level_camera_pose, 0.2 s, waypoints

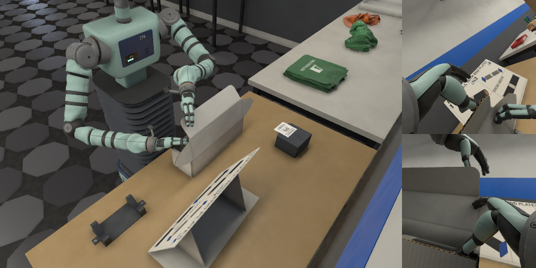R -73 768 742, 88 43 19, 46 -70 -55, 81, tips 11 -20 97, 18 101 97, 8 98 98. L -55 626 713, 4 78 -62, -19 61 77, 59, tips 10 -7 105, 18 -78 106, 3 -78 105. Base. Camera 1705, -1 69 72, 100 1 0
R482692435588543519546430445081t500500500i500500500m500500500 L486657428504578438481561577059t500500500i500500500m500500500 B500500500

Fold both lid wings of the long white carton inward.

R482692435588544520547432444081t503496498i499500500m492506499 L484662431506571430482570569068t505510499
